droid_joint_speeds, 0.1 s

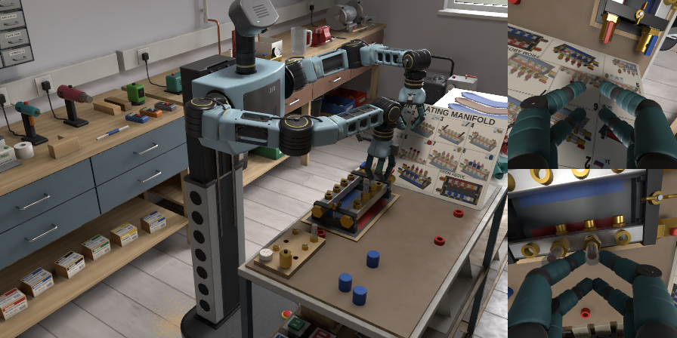R joints 85 -12 -83 57 -98 93 166, 470 125 139, 0 1 -100, 14 99 1, 10, tips 18 -13 131, 19 13 131, -19 6 128, -19 -6 128. L joints 111 70 -100 100 -81 98 -136, 462 361 231, 1 0 -100, -97 -26 0, 15, tips 19 15 131, 19 -16 131, -19 -15 131, -19 16 131. Torso joints 739. Base. Camera 996 -1211 889, -54 71 -46, 80 60 -2

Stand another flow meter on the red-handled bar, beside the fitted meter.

[0.01, -0.02, 0.00, -0.03, 0.01, 0.00, -0.15, 0.90, 0.001, -0.032, 0.006, -0.005, 0.042, 0.011, 0.000, 0.027, 0.006, 0.000, -0.032, 0.007, 0.00, 0.00, 0.00, 0.01, 0.00, 0.00, 0.01, 0.87, 0.000, 0.000, 0.000, 0.000, 0.000, 0.000, 0.000, 0.000, 0.000, 0.000, 0.000, 0.000, 0.000, 0.000, 0.000, 0.00]
